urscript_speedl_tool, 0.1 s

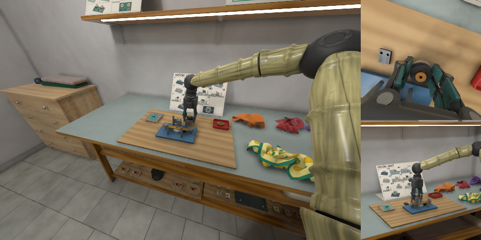R 61 412 669, -1 100 -1, 96 0 -27, 47. Base. Head -7 32. Camera 465, 0 54 84, 100 0 0

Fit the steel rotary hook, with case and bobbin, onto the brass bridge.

speedl(in_tool([0.000, 0.000, 0.000, 0.00, 0.00, 0.00]), a=5)
rq_move(161)
set_base([0.000, 0.000, 0.00])
set_head([0.00, 0.00])
